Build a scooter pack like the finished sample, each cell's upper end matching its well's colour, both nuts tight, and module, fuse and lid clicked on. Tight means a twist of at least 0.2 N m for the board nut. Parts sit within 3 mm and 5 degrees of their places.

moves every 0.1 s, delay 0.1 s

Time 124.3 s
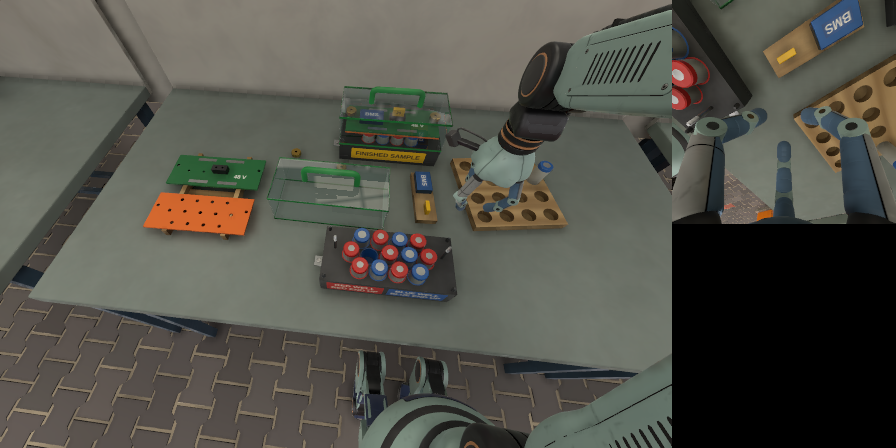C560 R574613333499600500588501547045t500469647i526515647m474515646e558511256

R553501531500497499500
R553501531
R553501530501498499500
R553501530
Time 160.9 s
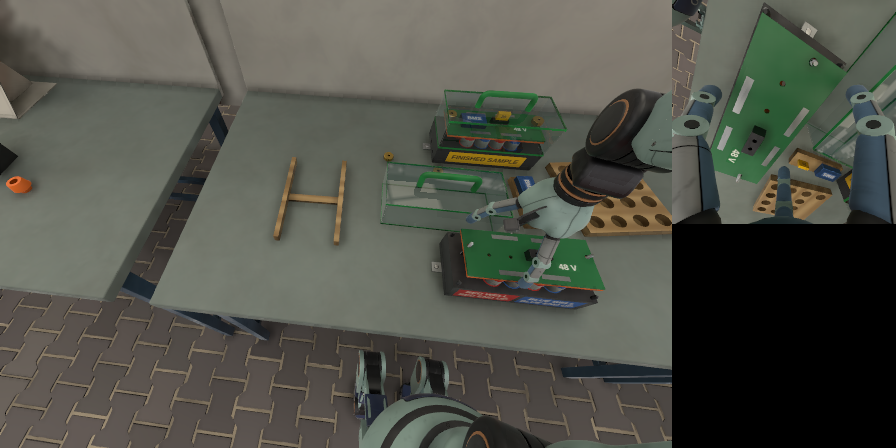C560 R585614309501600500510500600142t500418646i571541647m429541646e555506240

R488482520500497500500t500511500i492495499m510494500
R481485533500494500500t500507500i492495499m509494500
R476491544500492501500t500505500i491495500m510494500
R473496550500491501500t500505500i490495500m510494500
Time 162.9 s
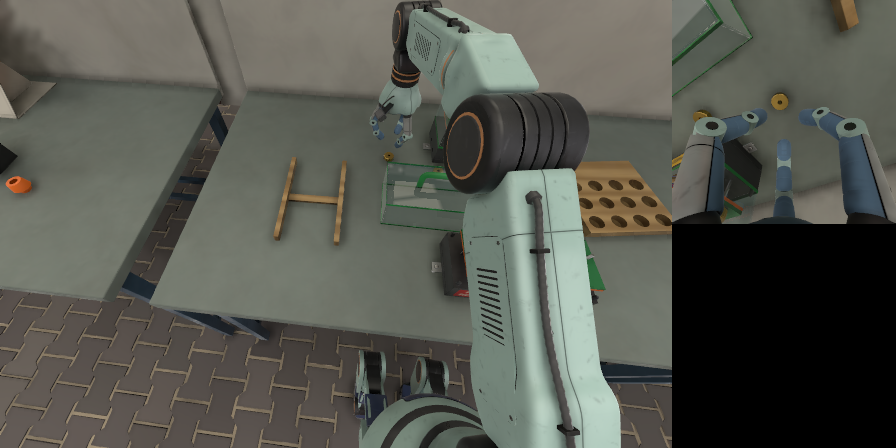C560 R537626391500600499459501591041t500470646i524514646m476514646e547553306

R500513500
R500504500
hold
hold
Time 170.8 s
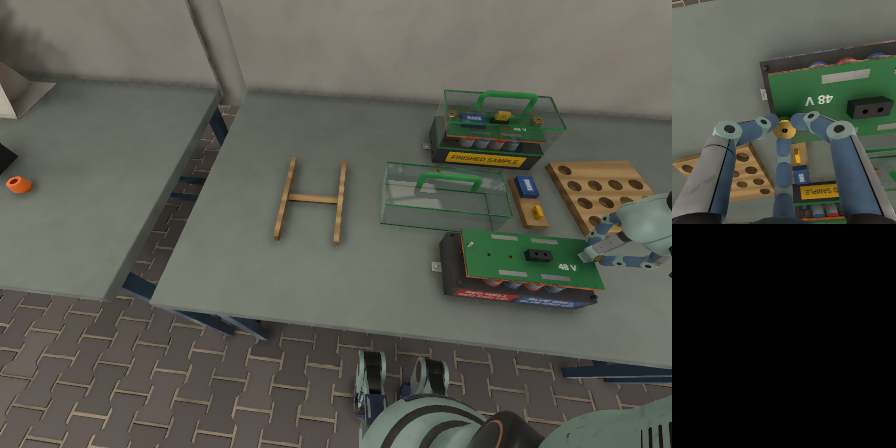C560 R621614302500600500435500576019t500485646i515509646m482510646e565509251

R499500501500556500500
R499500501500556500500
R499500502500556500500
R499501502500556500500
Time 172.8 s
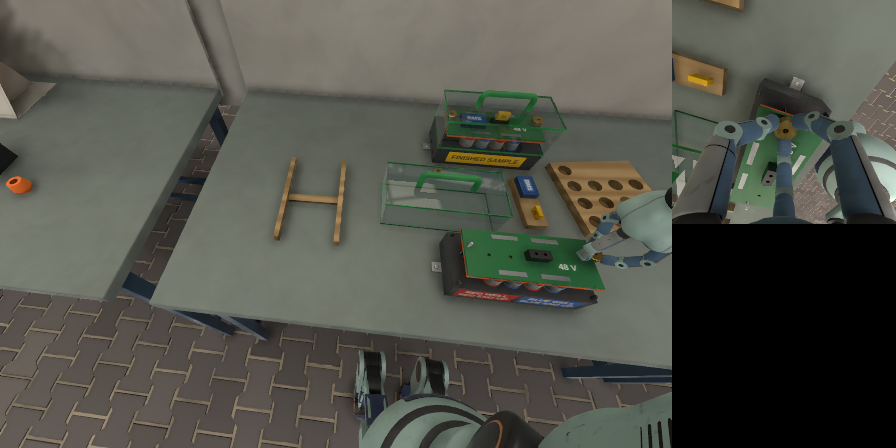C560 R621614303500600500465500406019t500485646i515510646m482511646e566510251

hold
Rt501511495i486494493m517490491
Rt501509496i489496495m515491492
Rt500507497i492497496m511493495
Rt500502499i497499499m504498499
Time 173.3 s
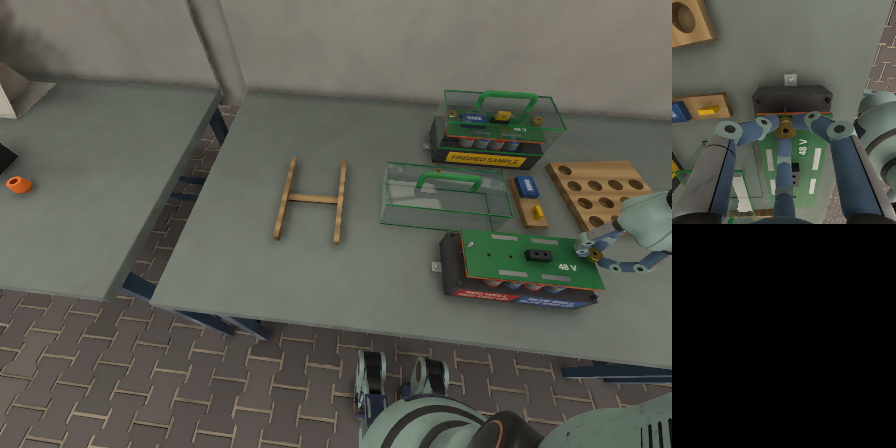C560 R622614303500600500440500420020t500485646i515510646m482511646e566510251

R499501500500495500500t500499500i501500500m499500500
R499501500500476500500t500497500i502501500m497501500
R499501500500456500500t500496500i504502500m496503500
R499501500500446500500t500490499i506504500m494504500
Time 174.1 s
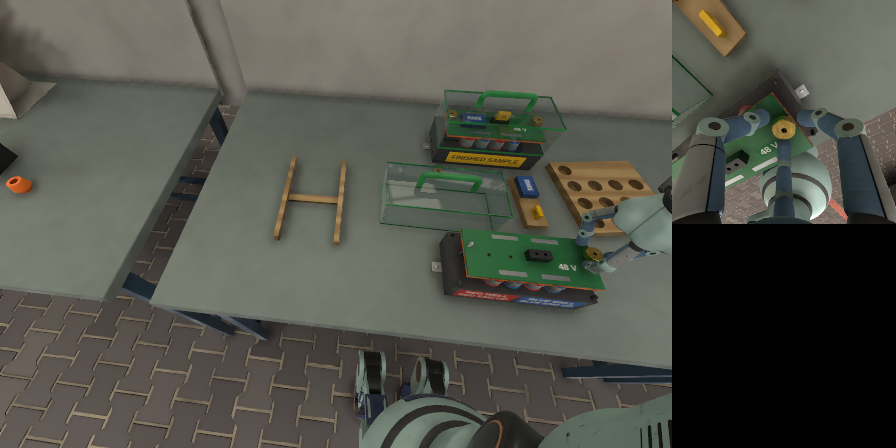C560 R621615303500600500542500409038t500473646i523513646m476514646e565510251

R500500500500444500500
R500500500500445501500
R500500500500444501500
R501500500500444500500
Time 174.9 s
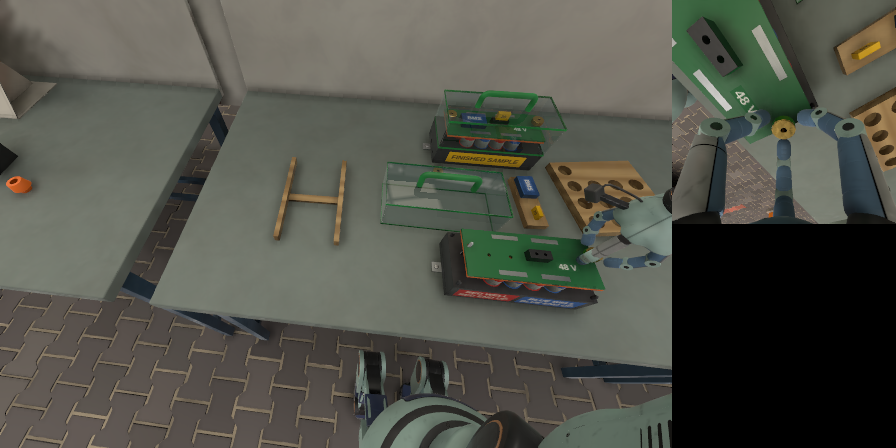C560 R621615303500600500585500552037t500473646i523513646m477513646e565510251

R500500500500444500500
R500500500499444500500
R500500500499444500500
R500500500500444501500
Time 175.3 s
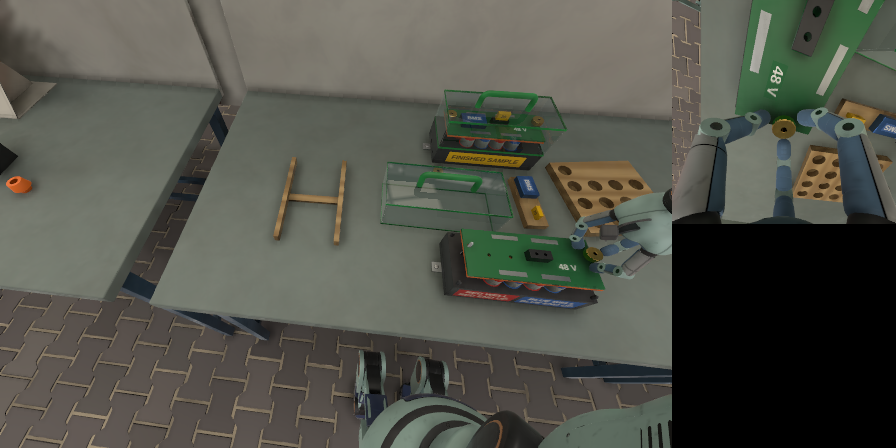C560 R621615303500600500518500598037t500473646i523513646m477513646e565510251

R500500500500444501500
R500500500500444500500
R500500500500444500500
R500500500500445500500
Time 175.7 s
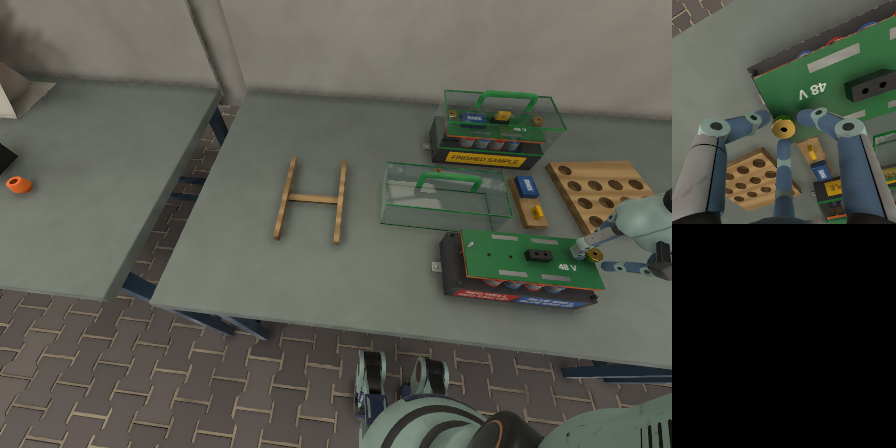C560 R621615303500600500438500579037t500473646i523513646m477513646e566510251

R500500500500445500500
R500500500500444500500
R500500500500443500500
R500500500500444500500
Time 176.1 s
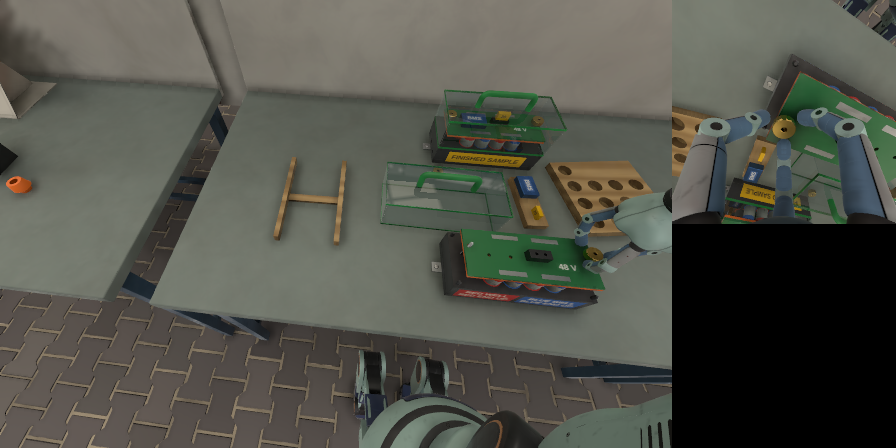C560 R621615303500600500400500507037t500473646i523513646m477513646e566510251

R500500500500449500500
R500500500500468500500
hold
R500500500500498500500
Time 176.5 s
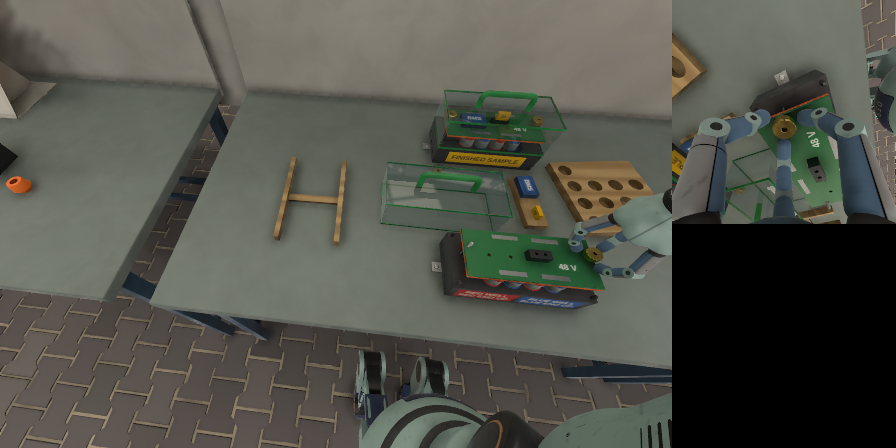C560 R621615303500600500414500449037t500473646i523513646m477513646e566510251

hold
hold
R500500500500501500500t500504500i497498500m504498500
hold
R500500500500501500500t500504500i497498500m504498500
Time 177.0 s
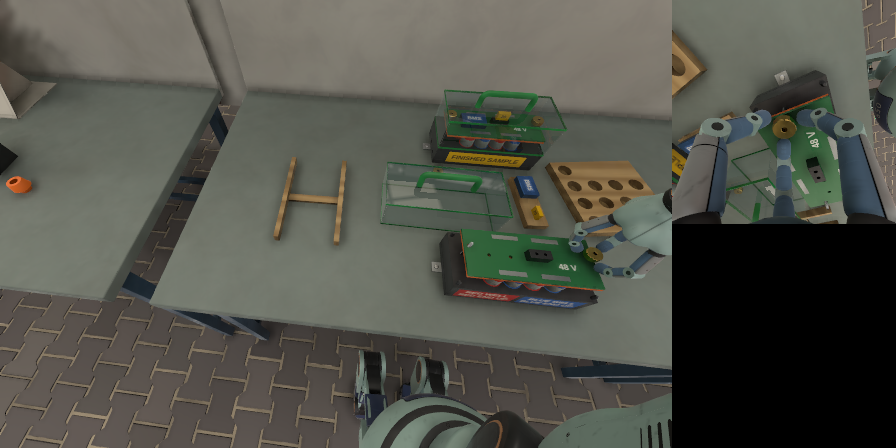C560 R621615303500600500414500449033t500476646i522512646m478512646e566510251

R500500500500502500500t500504500i497498500m504498500
Rt500504500i497498500m504498500
R500500500500501500500t500504500i497498500m504498500
R500500500500501500500t500504500i496498500m504498500
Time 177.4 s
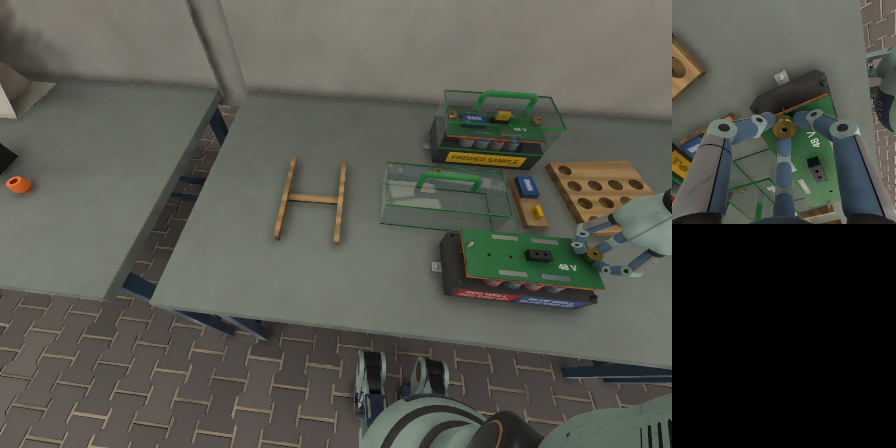C560 R621615303500600500413500451024t500480646i518510646m483510647e566510251

R500500500500505500500t500501500i500501500m501500500
R500500500500524500500t500505497i493497497m507495496
R500501499500544500500t500511495i486492493m514491492
R500501499500554500500t500515493i481490490m518488489
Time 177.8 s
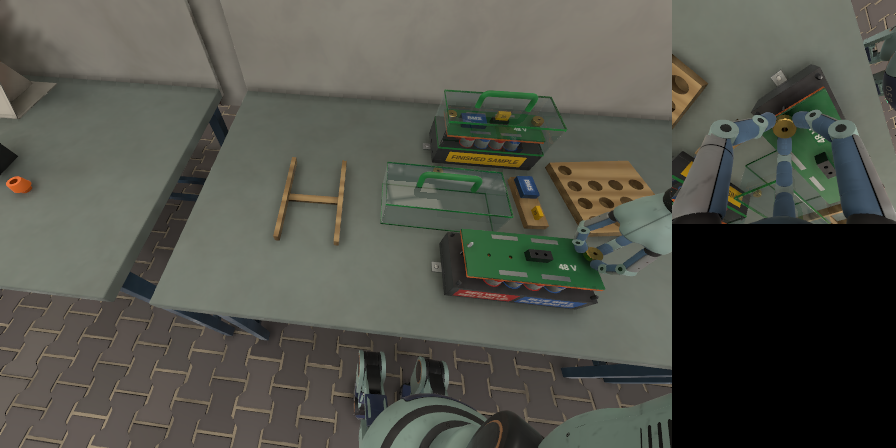C560 R621615303500600500403500474022t500481646i517509646m484510646e566510251

R500500500500555500500m518490490
R500500500500555500500
R499500500500556500500i483490490
R499500500500556500500
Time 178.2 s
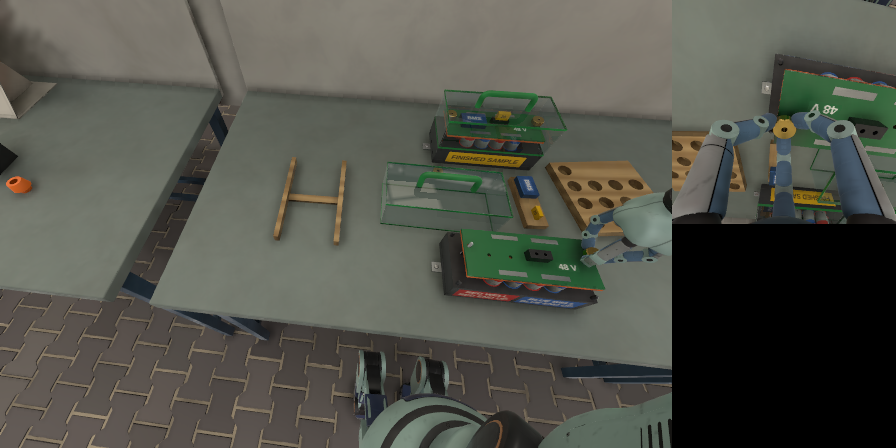C560 R621615303500600500416500554020t500482646i516509646m485509646e566510251

R499500500500555500500
R499500500500556500500
R499500500500556500500
R499500500500555500500
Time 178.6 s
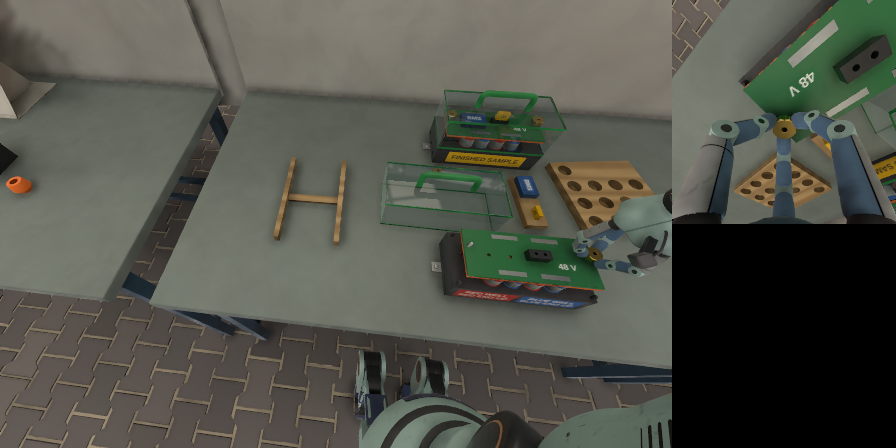C560 R621615303500600500484500599020t500482646i516509646m485508646e565510251

R499500500500555500500
R499500501500556500500
R499500501500556500500
R500500501500555500500
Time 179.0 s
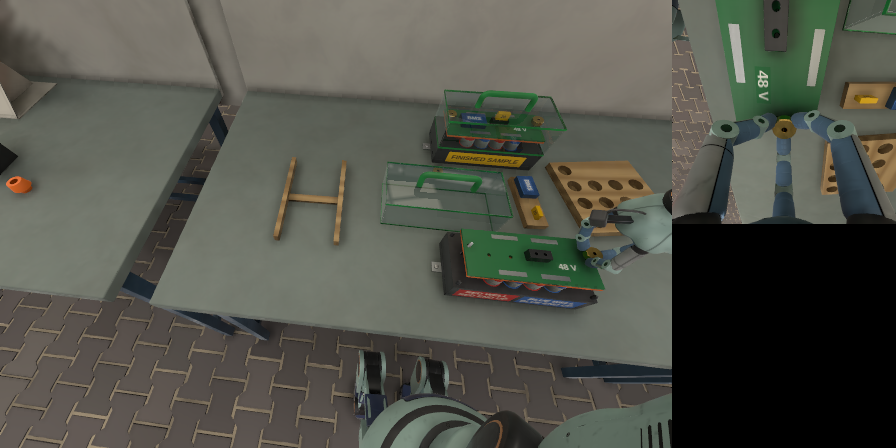C560 R621615303500600500563500578020t500482646i516509646m485508646e565510251

R500500501500555500500
R500500501500556499500
R500500501500555499500
R500500501500555500500
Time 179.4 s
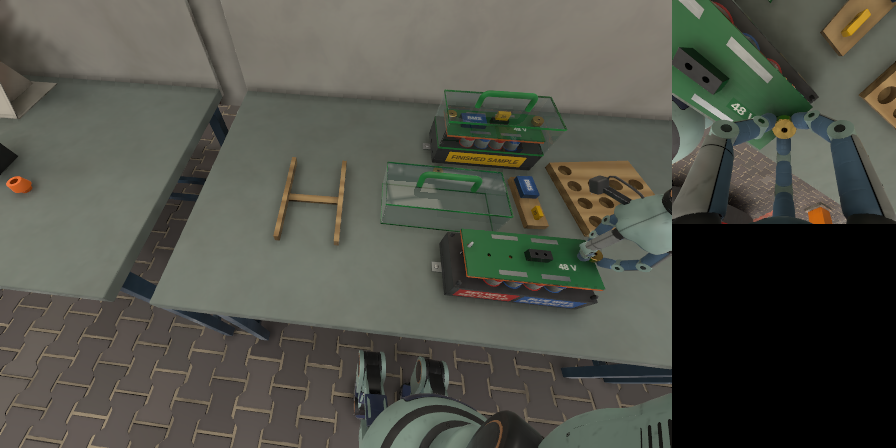C560 R621615303500600500600500506020t500482646i516509646m485508646e566510251

R500500501501556500500
R500500501500557499500
R500500501500556499500
R501500501500555500500
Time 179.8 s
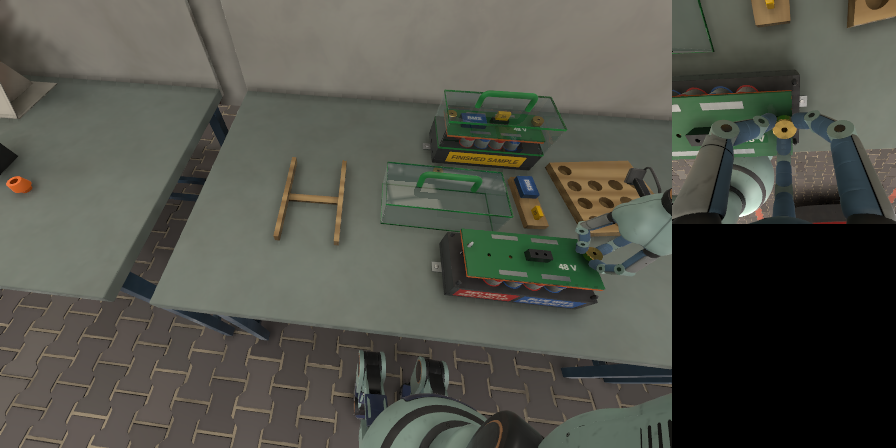C560 R621615303500600500571500430020t500482646i516509646m485509646e566510251

R501500500500556500500
R501500500500557500500
R500500500500556499500
R500500500500555499500
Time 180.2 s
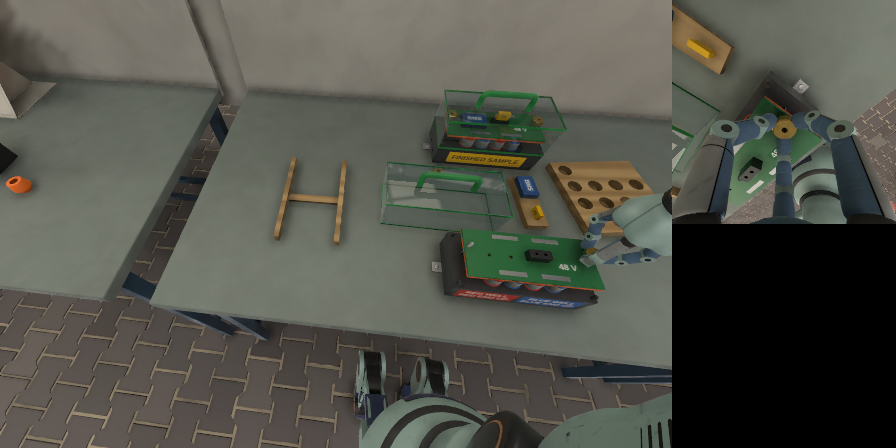C560 R621615303500600500496500400020t500482646i516509646m485509646e566510251

R500500500500552500500
R501500500500532500500
R500500499500512500500
hold
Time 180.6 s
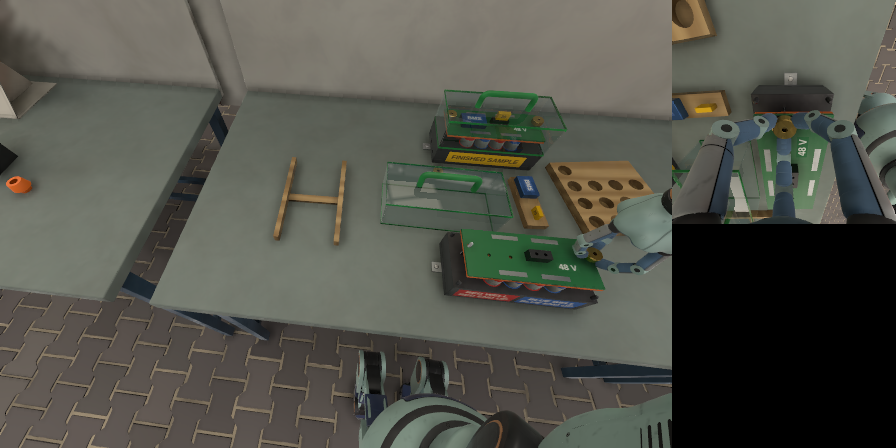C560 R621615303500600500440500420020t500482646i516509646m485509646e566510251

Rt500512494i486491492m514493492
Rt500509496i489493494m512494494
R500500500499499500500t500503498i496497498m504498498
R501500500500495500500t500499500i501501500m499500500
R501500500500476500500t500497500i502502500m497502500
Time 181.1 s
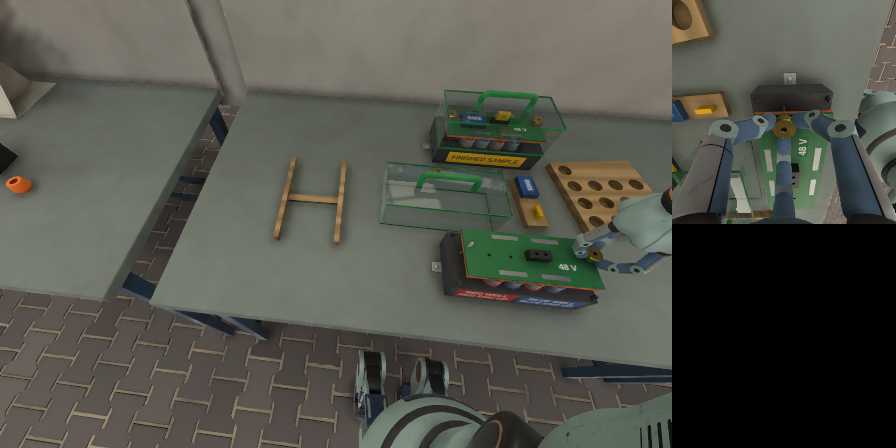C560 R621615303500600500440500420021t500481646i517509646m484509646e566510251

R500500499500455500500t500495500i504502500m496502500
R500500500500445500500t500494500i506503500m495505500
R500500500500444500500i504502500
R500500500500444500500m497502500
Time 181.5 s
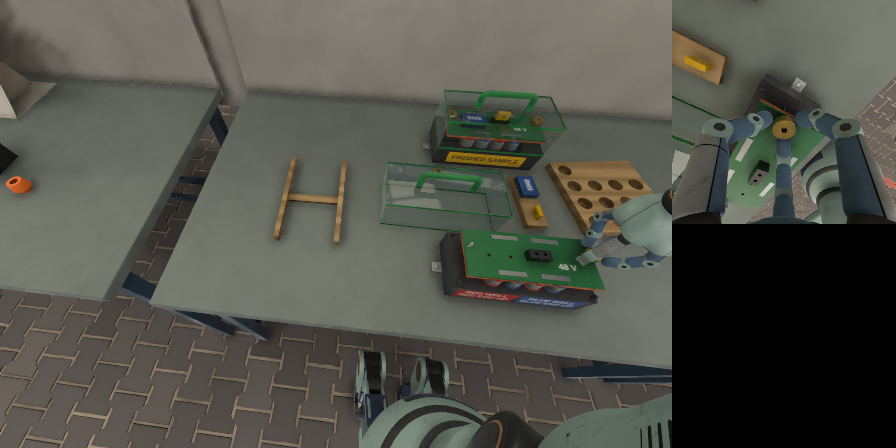C560 R621615303500600500502500400033t500475646i522512646m479512646e565510251

R500500500500445501500t500499500
R500500500500445501500
R501500500500444500500
R500500500500444500500
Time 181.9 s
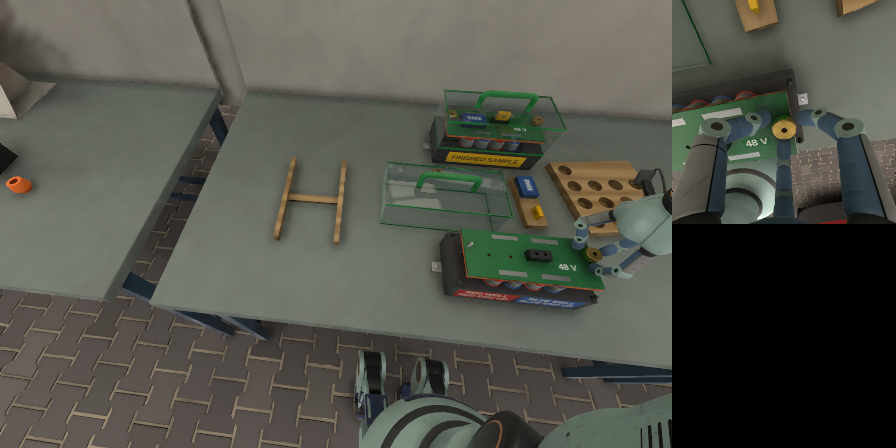C560 R621615303500600500576500435036t500474646i523513646m477513646e566510251

R500500500500444500500
R500500500500444500500
R500500500500444500500
R500500500500444500500
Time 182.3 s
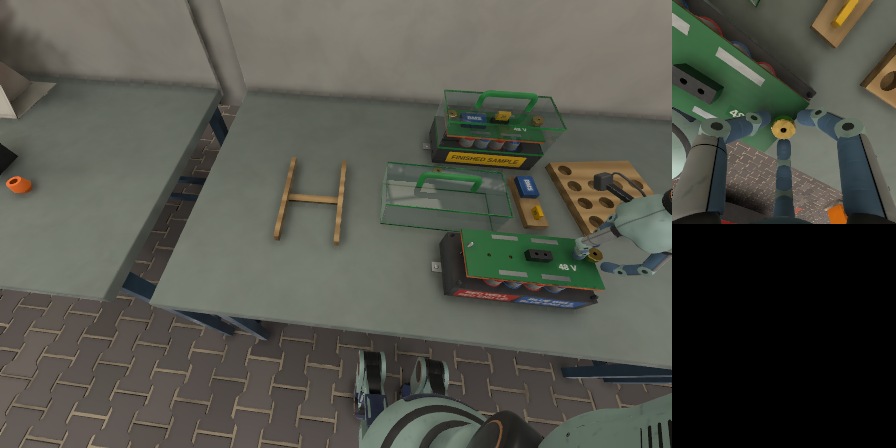C560 R621615303500600500599500513036t500474646i523513646m477513646e565510251

R500500500500444500500
R500500500499443500500
R500500500499444500500
R500500500500445501500
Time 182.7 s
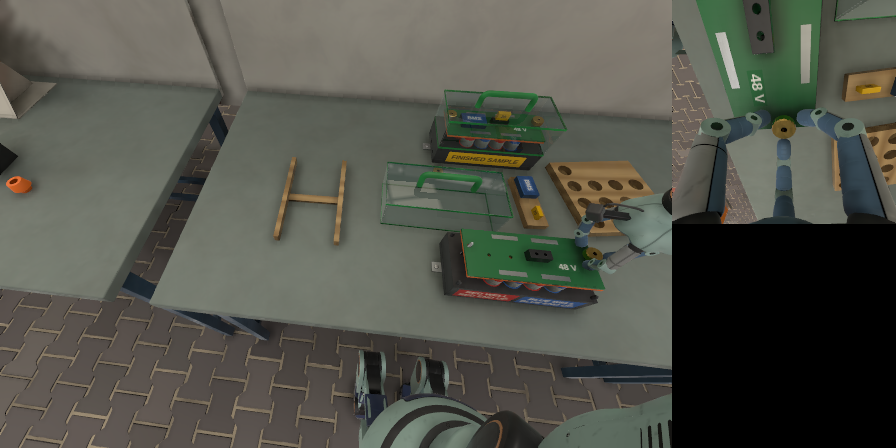C560 R621615303500600500556500583036t500474646i523513646m477513646e565510251

R500500500500444501500
R500500500500444500500
R500500500500443500500
R500500500500444500500
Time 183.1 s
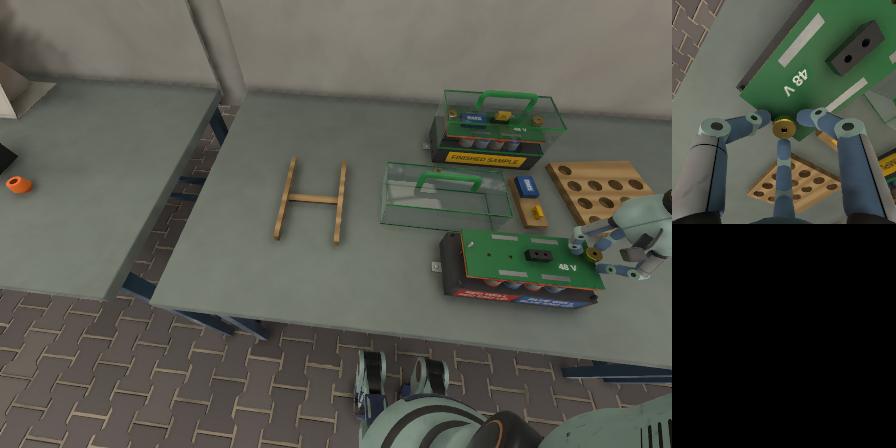C560 R621615303500600500475500597036t500474646i523513646m477513646e566510251

R500500500500445500500
R500500500500444500500
R500500500500444500500
R500500500500444500500
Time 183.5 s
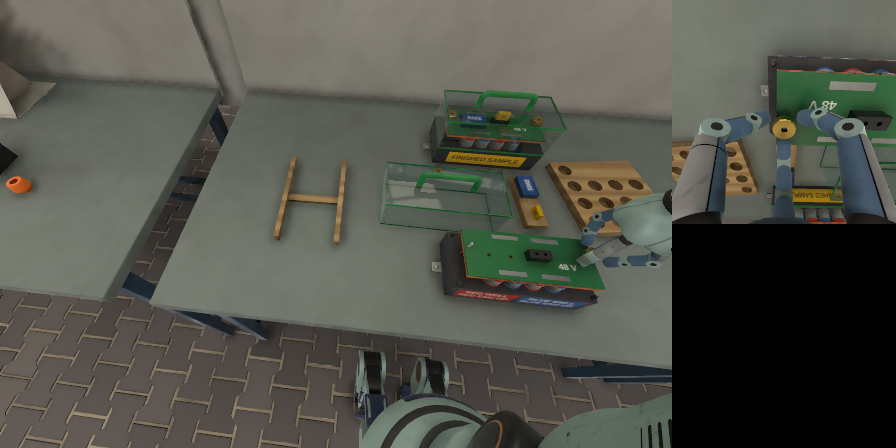C560 R621615303500600500411500546036t500474646i523513646m477513646e566510251

R500500500500444500500
R500500500500444500500
R500500500500448500500
R500500500500468500500
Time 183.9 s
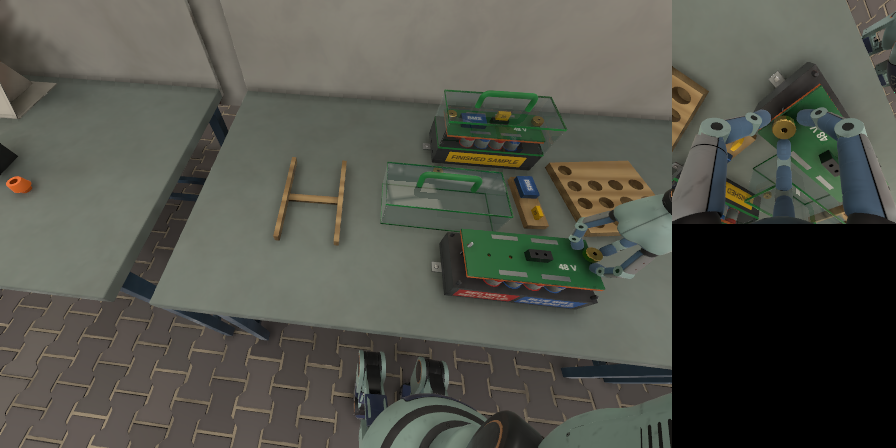C560 R621615303500600500406500466036t500474646i523513646m477513646e566510251

R500500500500488500500
hold
hold
R500500500500501500500t500504500i497498500m504498500
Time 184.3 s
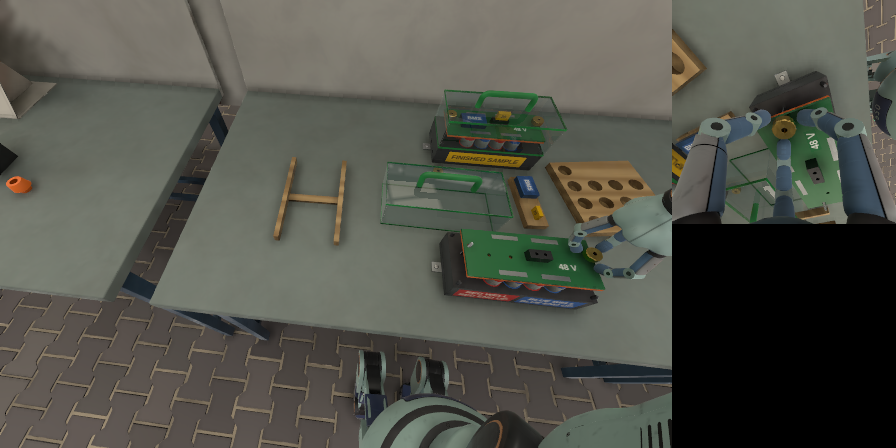C560 R621615303500600500415500448036t500474646i523513646m477513646e566510251

hold
R500500500500501500500t500504500i497498500m504498500
R500500500500502500500t500504500i496499500m504498500
Rt500504500i496499500m504498500
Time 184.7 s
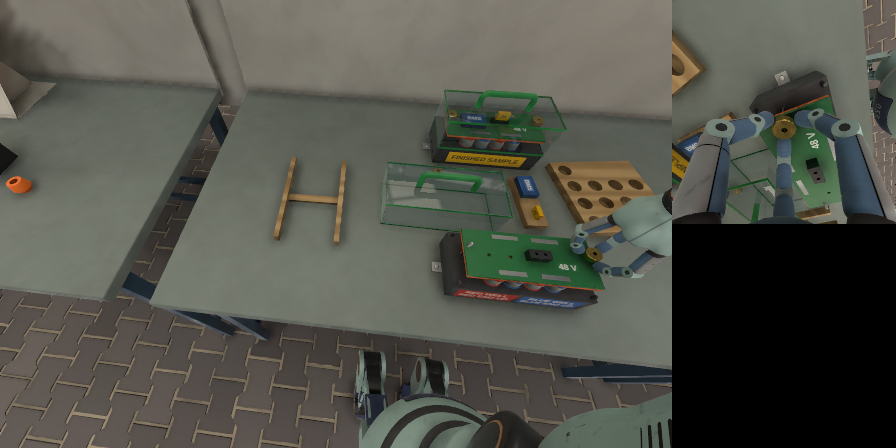C560 R621615303500600500414500449028t500478646i520511646m481511646e566510251

R500500500500501500500t500504500i497498500m504498500
R500500500500501500500t500502500i499499500m504498500
R500500500500505500500t500504498i494497497m506496497
R500500500500524500500t500510495i487493493m513492492
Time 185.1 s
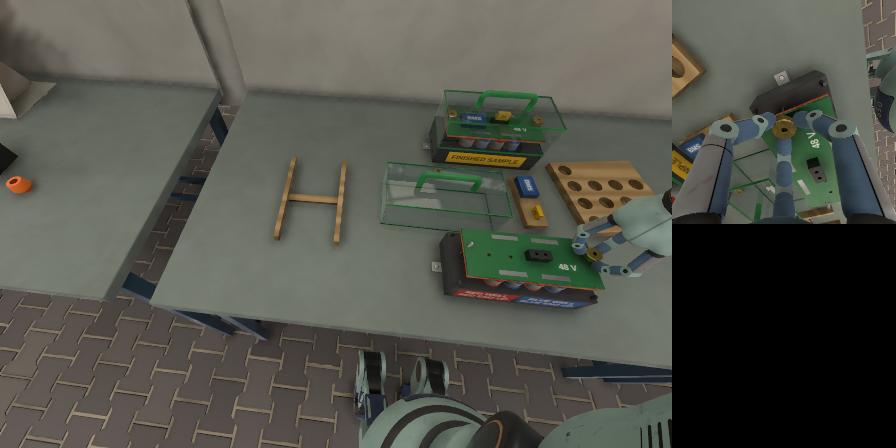C560 R621615303500600500413500451023t500481647i518510647m483510647e566510251

R500500500500545500500t500514492i481490489m518489488
R500499500500554500500t500514493i482490490m517489489
R500499500500555500500
R500499500500555499500t500513494i483491491m515488491
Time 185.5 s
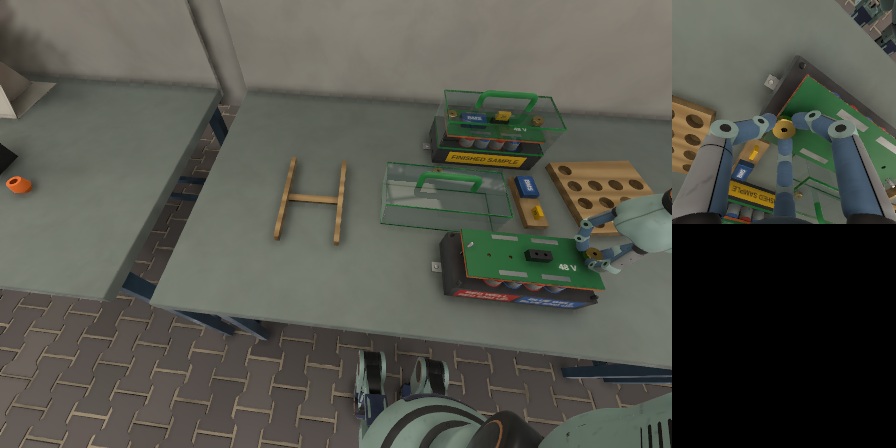C560 R621615303500600500401500515020t500482646i516509645m486510646e566510251

R500499499500556499500
R500499499500556500500
R500499500500555500500
R500499500500556500500
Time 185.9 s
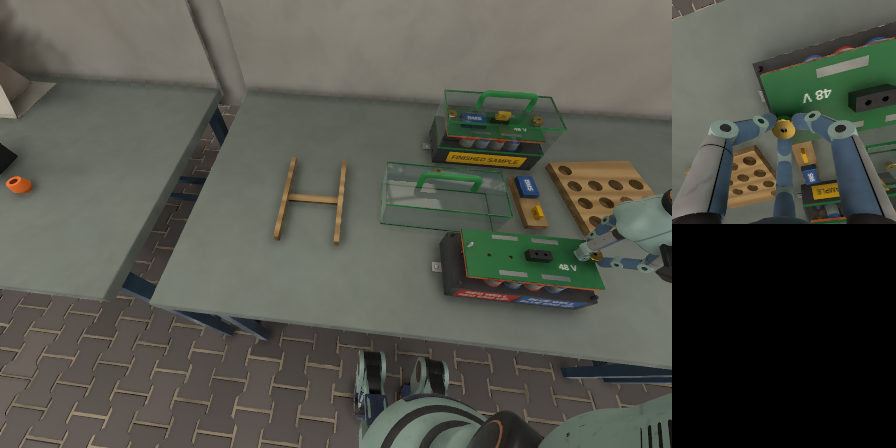C560 R621615303500600500444500583020t500482646i516509645m485510646e565510251

R500499500500556500500
R500499500500555500500
R500499500500555500500
R500499500500556500500
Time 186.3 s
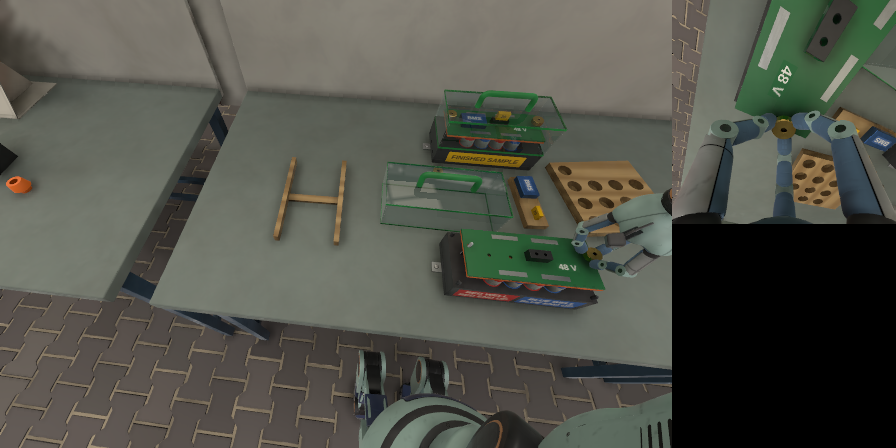C560 R621615303500600500525500597020t500482646i516509645m485509646e566510251

R500499500500556500500
R500499500500556499500
R500499500500556499500
R500499500501555500500
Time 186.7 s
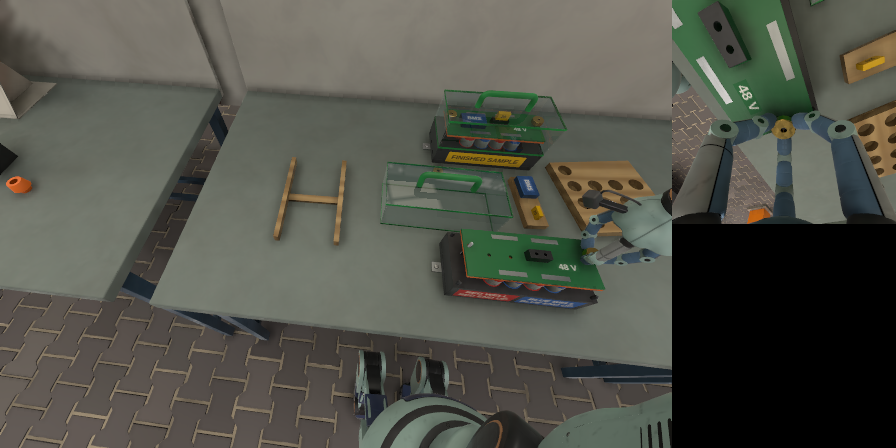C560 R621615303500600500589500546020t500482646i516509645m485509646e566510251

R500499500501555500500
R500499500500556500500
R500499500500556500500
R500499500500555499500m516488490
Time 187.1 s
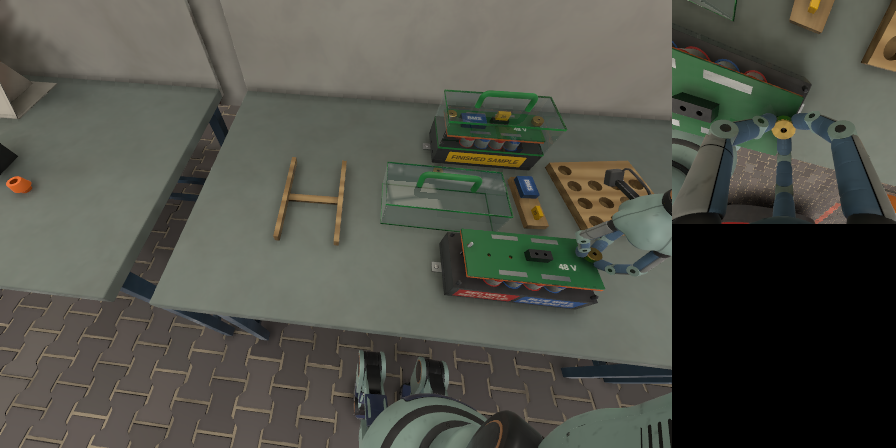C560 R621615303500600500593500464020t500482646i516509645m485509646e566510251

R500499500500555499500
R500499500500556500500
R500499500500556500500
R500499500500556500500
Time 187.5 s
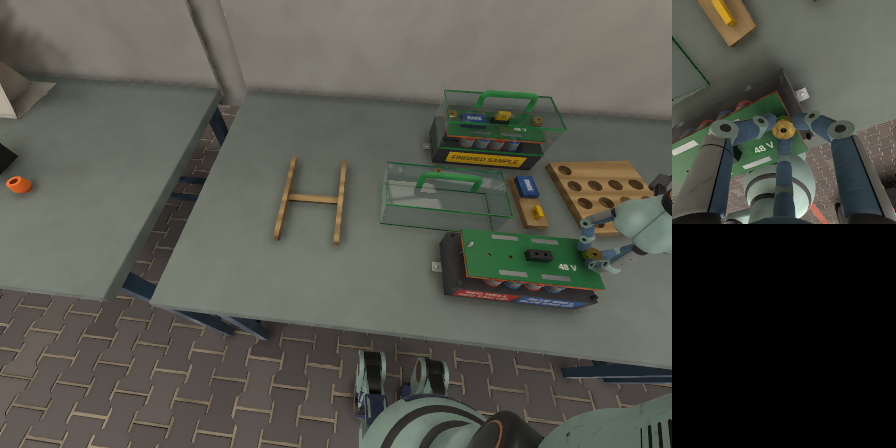C560 R621615303500600500537500407020t500482646i516509645m485509646e566510251

R500499500500556500500
R500499500500556500500
R500499500500552499500
R500499500500533499500i485490492m515487490
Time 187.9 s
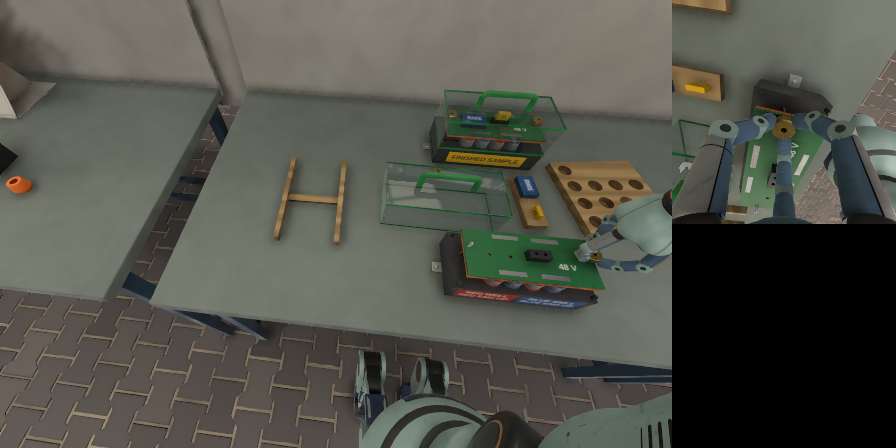C560 R621615302500600500456500410020t500482646i516509645m485509646e566510251

hold
hold
hold
Rt500507497i492495496m508494496
R501499500500495500500t500501500i499500500m501500500
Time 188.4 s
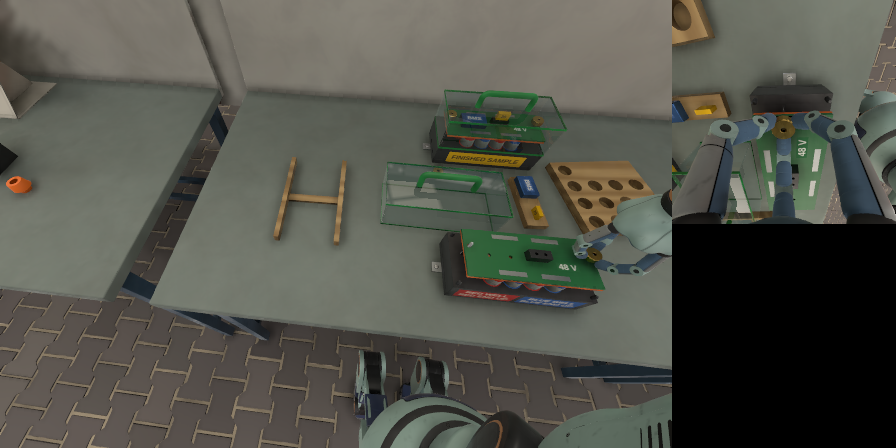C560 R621615302500600500439500420020t500482646i516509646m484509646e565510251

R501499500500476500500t500498500i502501500m498501500
R500500500500456501500t500496500i504502500m497502500
R500500500500446501500t500494500i506502500m495503500
R500500500500444500500t500493500m495503500
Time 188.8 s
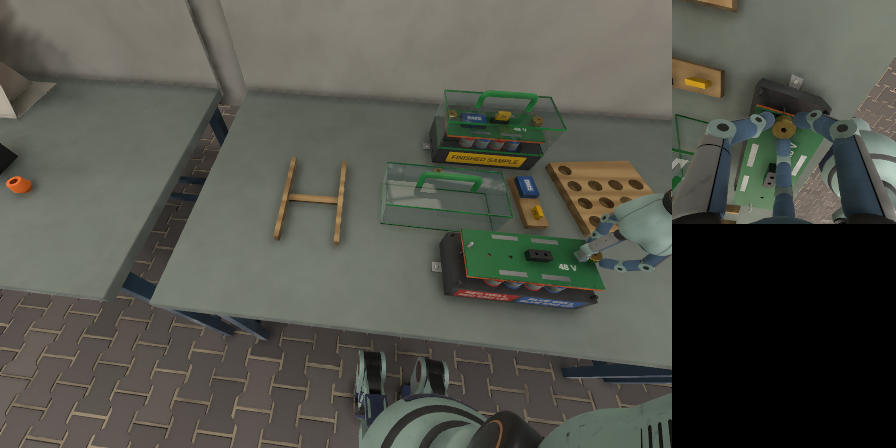C560 R621615303500600500480500402027t500478646i519511646m481510646e566510251

R500500500500444500500t500496500
R500500500500445500500t500499500
R500500500500444500500i501501500
R500500500500444500500
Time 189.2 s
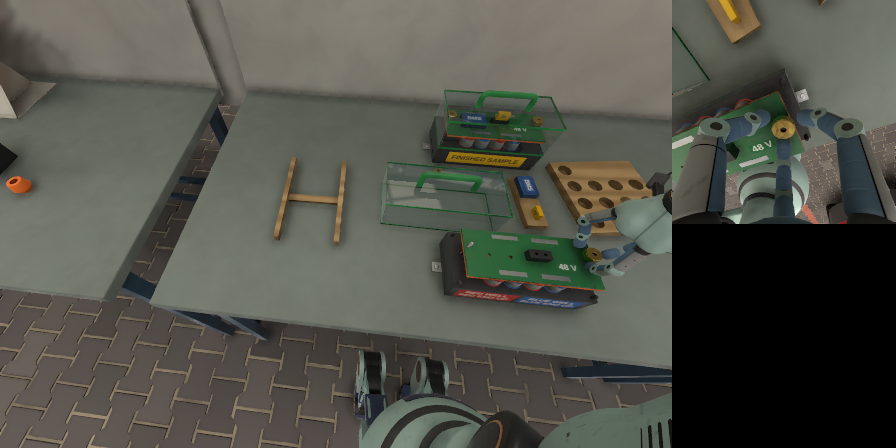C560 R621615303500600500560500420036t500473646i522513646m477513647e566510251

R500500500500444500500
R500500500500445500500
R500500500500444500500
R500500500500444501500
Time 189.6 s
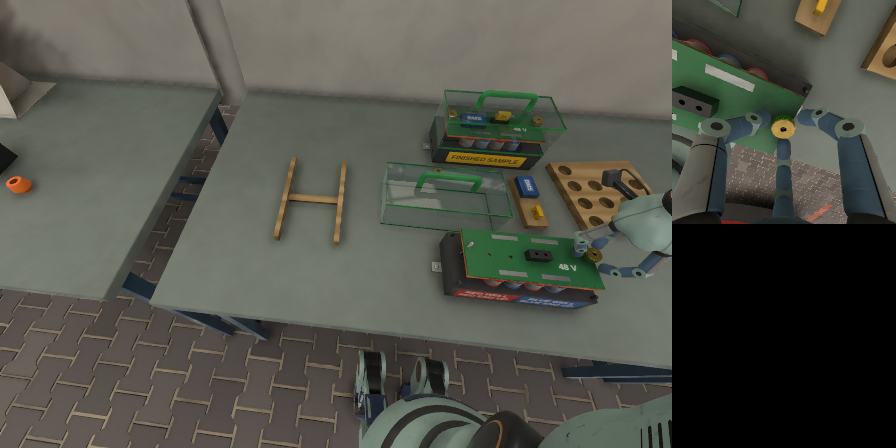C560 R621615303501600500600500491037t500474646i523513646m477513647e565510251

R500500500499444501500
R500500500500444500500
R500500500500444500500
R500500500500444500500
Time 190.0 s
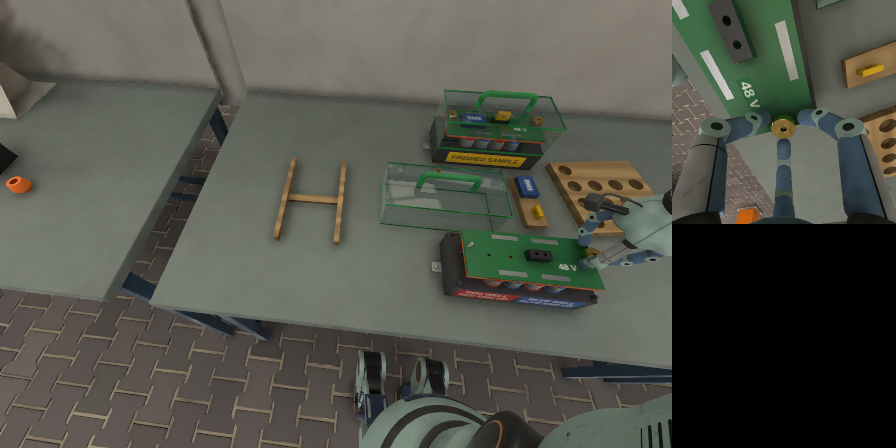C560 R621615303500600500573500569037t500474646i523513646m477513647e566510251

R500500500500444500500
R500500500500444500500
R500500500500444500500
R500500500500444500500
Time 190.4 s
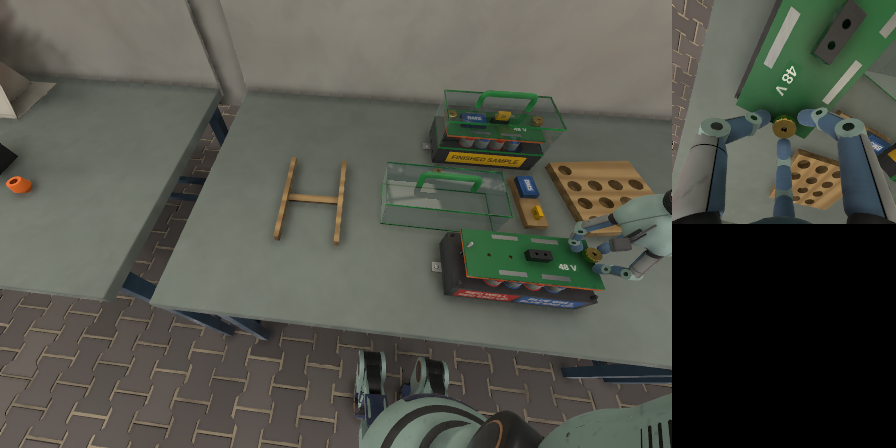C560 R621615303500600500497500600037t500474646i523513646m477513647e566510251

R500500500499444500500
R500500500499444500500
R500500500500444500500
R500500500500445501500
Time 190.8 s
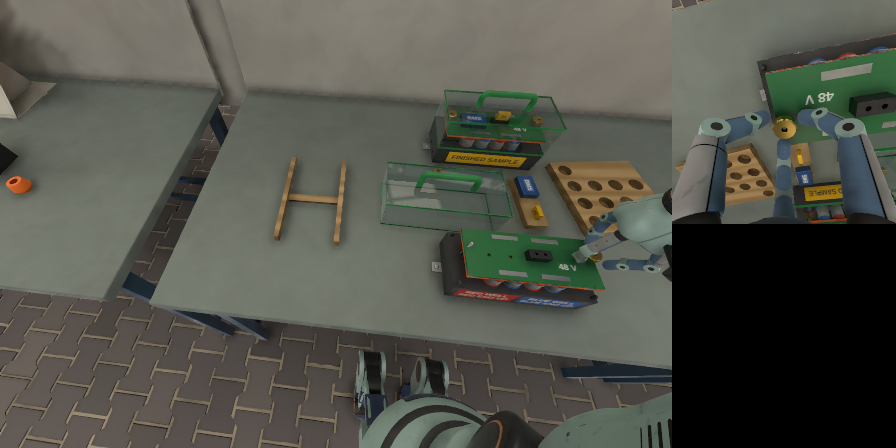C560 R621615303500600500423500564037t500474646i523513646m477513647e566510251

R500500500500444500500
R500500500500443500500
R500500500500444500500
R500500500500448500500
